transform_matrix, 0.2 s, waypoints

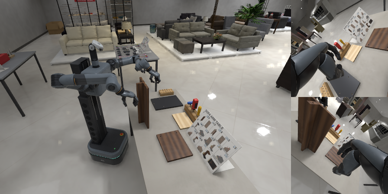R 497 -342 1157, 2 0 -100, 82 58 2, 45, tips 17 16 124, 26 78 124, 6 78 124, -15 78 121. L 601 97 1109, 7 0 -100, -100 2 -7, 5, tips 17 -31 107, 25 -61 109, 6 -44 75, -13 -40 66. Base. Camera 831 -1157 1799, -21 80 -56, 97 25 -1
right matrix: -0.579 0.815 0.022 0.497 0.815 0.579 -0.001 -0.342 -0.013 0.017 -1.000 1.157; gripper: 0.045; thumb: 0.017 0.016 0.124; index: 0.026 0.078 0.124; middle: 0.006 0.078 0.124; ring: -0.015 0.078 0.121
left matrix: -0.019 -0.998 0.067 0.601 -1.000 0.020 0.004 0.097 -0.005 -0.067 -0.998 1.109; gripper: 0.005; thumb: 0.017 -0.031 0.107; index: 0.025 -0.061 0.109; middle: 0.006 -0.044 0.075; ring: -0.013 -0.040 0.066
base: 0.000 0.000 0.000

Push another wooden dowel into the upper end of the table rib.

right matrix: -0.579 0.815 0.022 0.496 0.815 0.579 -0.001 -0.343 -0.014 0.017 -1.000 1.157; thumb: 0.017 0.015 0.124; index: 0.027 0.077 0.124
left matrix: -0.012 -0.998 0.063 0.618 -1.000 0.012 0.001 0.138 -0.002 -0.063 -0.998 1.081; thumb: 0.017 -0.030 0.107; middle: 0.006 -0.044 0.074
